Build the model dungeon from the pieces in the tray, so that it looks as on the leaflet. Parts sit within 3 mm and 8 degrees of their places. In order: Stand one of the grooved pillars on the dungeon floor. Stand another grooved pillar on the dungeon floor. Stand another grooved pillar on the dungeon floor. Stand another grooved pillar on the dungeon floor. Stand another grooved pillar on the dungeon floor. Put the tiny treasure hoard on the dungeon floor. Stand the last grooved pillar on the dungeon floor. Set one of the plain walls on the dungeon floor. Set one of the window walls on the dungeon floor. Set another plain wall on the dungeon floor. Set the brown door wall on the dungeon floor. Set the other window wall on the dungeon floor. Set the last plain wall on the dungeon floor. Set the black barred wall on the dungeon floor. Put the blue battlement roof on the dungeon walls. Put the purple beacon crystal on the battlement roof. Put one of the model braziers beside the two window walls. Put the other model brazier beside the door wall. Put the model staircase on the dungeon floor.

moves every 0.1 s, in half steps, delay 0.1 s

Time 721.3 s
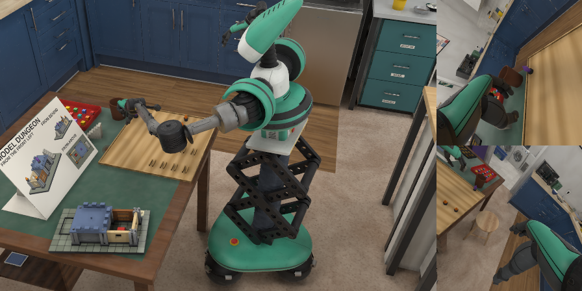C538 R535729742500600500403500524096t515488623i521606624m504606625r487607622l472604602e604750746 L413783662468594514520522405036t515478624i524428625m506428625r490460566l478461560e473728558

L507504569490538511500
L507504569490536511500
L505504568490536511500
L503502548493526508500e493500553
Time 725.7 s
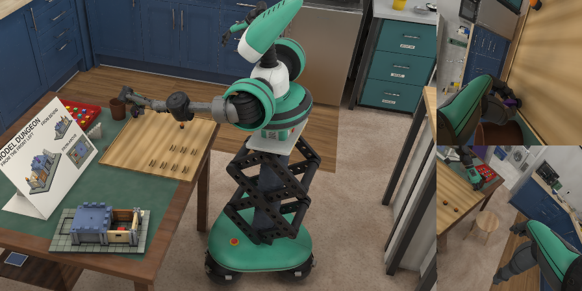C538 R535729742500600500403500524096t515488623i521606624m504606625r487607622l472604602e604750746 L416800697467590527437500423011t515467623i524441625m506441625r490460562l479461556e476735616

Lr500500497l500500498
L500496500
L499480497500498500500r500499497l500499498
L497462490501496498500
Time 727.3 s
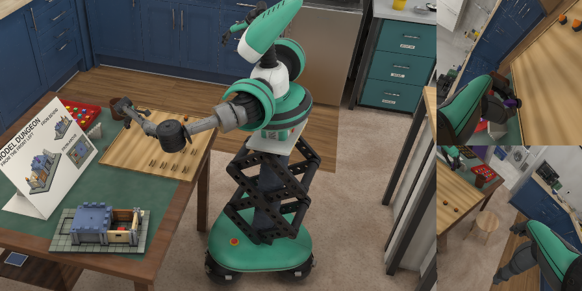C538 R535729742500600500403500524096t515488623i521606624m504606625r487607622l472604602e604750746 L413786653479597512496512401011t515467624i524441625m506441625r490458556l478458551e472730561

L495490417498464489500
L492488418498464489500
L492490418497464490500
L494490419495464490500
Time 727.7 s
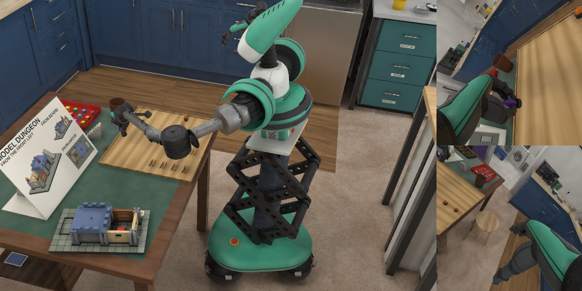C538 R535729742500600500403500524096t515488623i521606624m504606625r487607622l472604602e604750746 L412783635484599506523510403011t515467624i524441625m506441625r490458556l478458551e477726548

L495490417495464492500e527476457
L494490419495464492500i498508497m500505498r500499500e528474459
L494488419495464492500
L495490417494462493500
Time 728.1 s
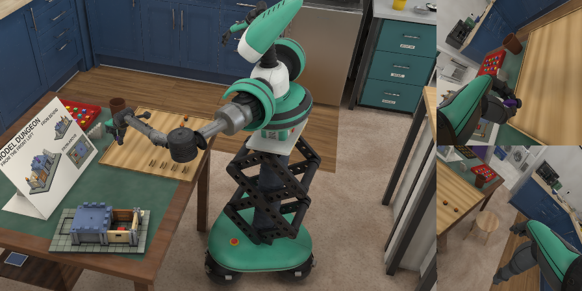C538 R535729742500600500403500524096t515488623i521606624m504606625r487607622l472604602e604750746 L411782618490599499548504413011t515467624i524442625m506441625r490458556l478458551e483722538

L494490419494462493500
L494490419494464493500t502489497i498507498
L494488419491464495500t502492498i499505498m501503499
L494488419491464497500
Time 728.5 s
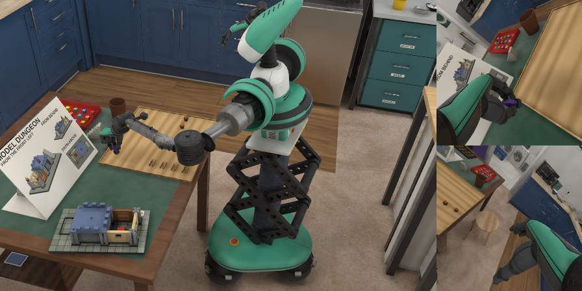C538 R535729742500600500403500524096t515488623i521606624m504606625r487607622l472604602e604750746 L410780600495600493570498429011t515467624i523441625m506441625r490457556l478458551e490719531

L494490419491464497500i499506498m500504499
L495490417491464497500m500503499
L495490417491464497500
L494490419490464498500
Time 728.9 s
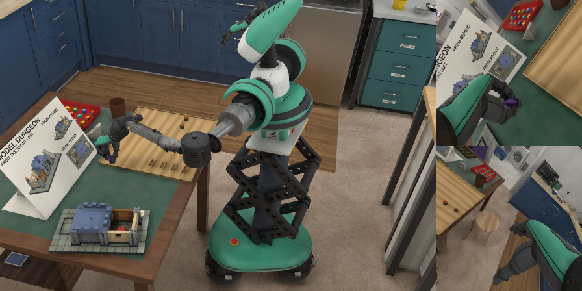C538 R535729742500600500403500524096t515488623i521606624m504606625r487607622l472604602e604750746 L408777583501599486586492450012t515468624i524441625m506441625r490457556l478458551e495717526

L494490419490464498500
L494490419490464498500
L494490419487464500500
L494490419487464500500
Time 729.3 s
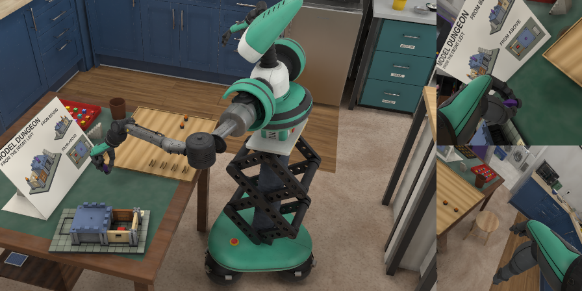C538 R535729742500600500403500524096t515488623i521606624m504606625r487607622l472604602e604750746 L407775565506598480596489475012t515468624i524441625m507441625r490457556l478458551e499715524

L494490419487464501500
L494490419487464501500
L494490419487466501500
L496490419487466501500t501489497i499507498m500504498
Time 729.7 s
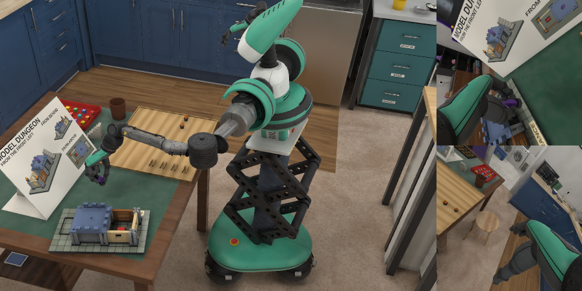C538 R535729742500600500403500524096t515488623i521606624m504606625r487607622l472604602e604750746 L406773547512596474599489502012t515468624i524441625m507441625r490457556l478458551e501714523

L496490419484466503500t501488496m499505498
L494490419483466505500t501489497
L494490419483466505500t501488496i498507497
L494492419483466505500t501488496i498508497
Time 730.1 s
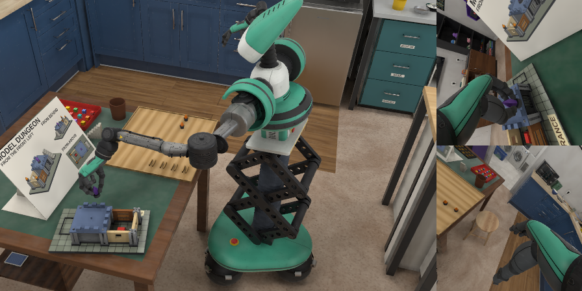C538 R535729742500600500403500524096t515488623i521606624m504606625r487607622l472604602e604750746 L405771530517593467596493528011t515467624i524441625m506441625r490457556l478458551e501715523

L494500423485468505500
L495512434485472505500
L497526456490482503500
L499534480495492502500
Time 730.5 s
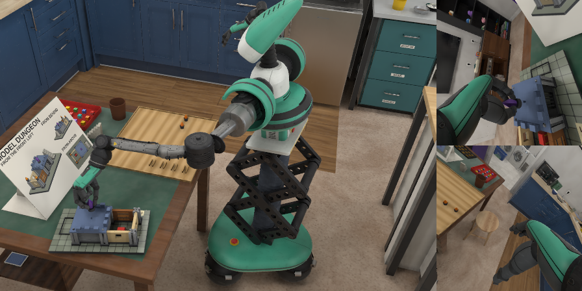C538 R535729742500600500403500524096t515488623i521606624m504606625r487607622l472604602e604750746 L404772514522590462587499549011t515467624i524442625m506441625r490457556l478458551e498716524

L500522496t501490497i499507497
L501508498t501492498i499506498m500503499
hold
hold
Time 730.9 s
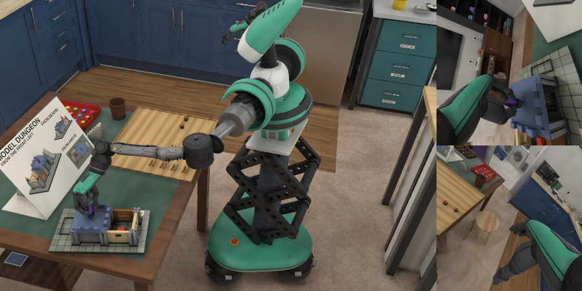C538 R535729742500600500403500524096t515488623i521606624m504606625r487607622l472604602e604750746 L404776513522590462586501550011t515468624i524442625m506441625r490457556l478458551e497717525

L500500500502498501500
L500502500503496503500
L501502498505496504500
L501502498505494504500
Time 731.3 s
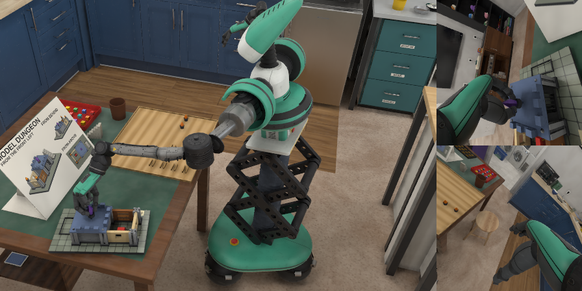C538 R535729742500600500403500524096t515488623i521606624m504606625r487607622l472604602e604750746 L404777513521591463586501552012t515468624i524442625m506441625r490457556l478458551e497717525

L501500498504494506500
L500502500504496506500
L501504498503496503500
L501508498
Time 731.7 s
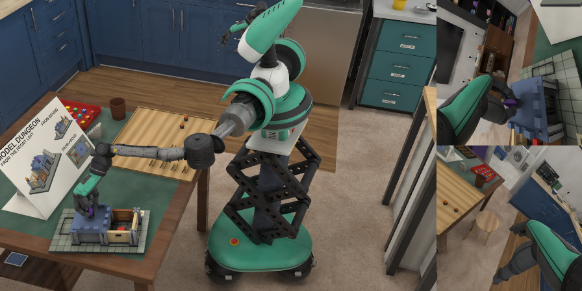C538 R535729742500600500403500524096t515488623i521606624m504606625r487607622l472604602e604750746 L404777513519593467584502555012t515468624i524442625m506441625r490457556l478458551e498716524

L500510500502498501500
L500512500
L500512500
L500510500
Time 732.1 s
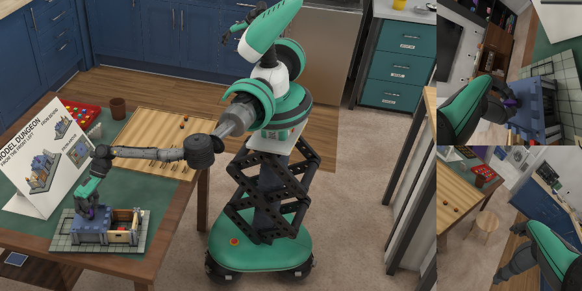C538 R535729742500600500403500524096t515488623i521606624m504606625r487607622l472604602e604750746 L404780512519593468583502556012t515468624i524442625m506441625r490457556l478458551e498717525

hold
L500502500
Lt502489497i498506498m500505498
Lt502491497m500504498
L500502500t502493498i499505499m500503499
Lt501498500i500502500m500501500
Lt500501500i501500500m500499500
Lt500501500i500499500m500498500
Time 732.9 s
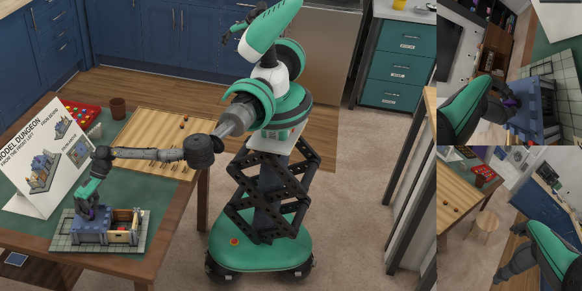C538 R535729742500600500403500524096t515488623i521606624m504606625r487607622l472604602e604750746 L404780513519593468583502556012t515469624i524442626m506441625r490457556l478458551e498717525

Lt500502500i500498500m500498500
Lt500502500i500497500m500497500
Lt500505500i500491500m500493500r500501501l500501501
Lt500508500i500487499m500490500r500503503
Lt500506500i500490500r500502506l501502505
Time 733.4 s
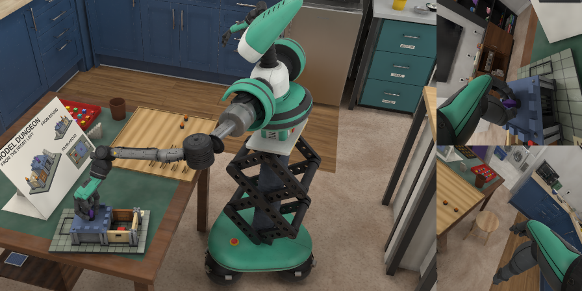C538 R535729742500600500403500524096t515488623i521606624m504606625r487607622l472604602e604750746 L404781513519593468583502556019t515471624i524438625m506437625r490457556l478458551e498717525

Li500495500l501501503
Li500500501l501501506
Li500501500r500500502
L500496500r500500502l500501504
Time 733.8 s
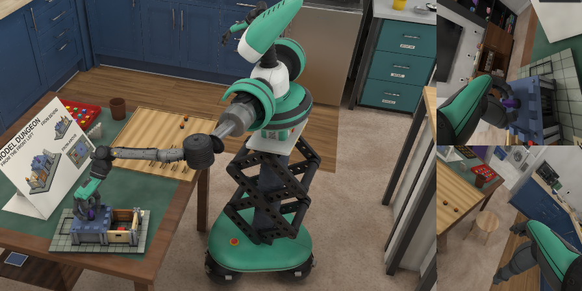C538 R535729742500600500403500524096t515488623i521606624m504606625r487607622l472604602e604750746 L404781512519593468583502556034t514477624i524428625m506429625r490460562l478460555e498717525

L500480500r500500502
L501460503r500500502
L508442514500504500500r500500502
L515436529503508499500l501500500
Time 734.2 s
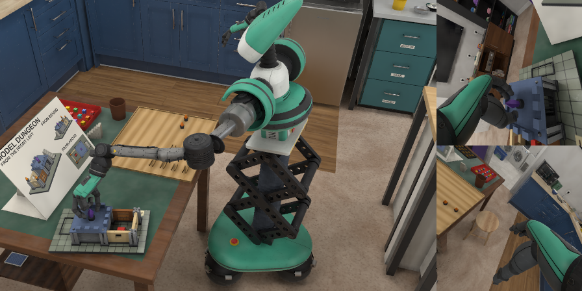C538 R535729742500600500403500524096t515488623i521606624m504606625r487607622l472604602e604750746 L404777513519593468583502556034t514478624i524429625m506429625r490460564l478461559e498716524

L526460557508514496500
L537492584510522495500
L543512597510526495500
L544516600510526495500
